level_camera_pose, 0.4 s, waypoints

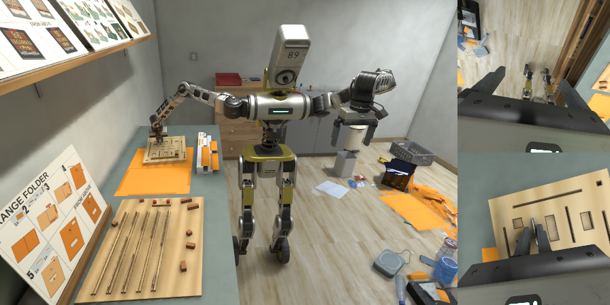R -441 723 1473, -9 87 49, 98 -1 18, 15. L 434 377 779, 0 100 0, -100 0 -8, 110. Base. Camera 1603, 1 48 88, 100 -2 0
R390681618491587549598499518015 L609594445500600500400500492110 B500500500

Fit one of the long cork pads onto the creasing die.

R390669618
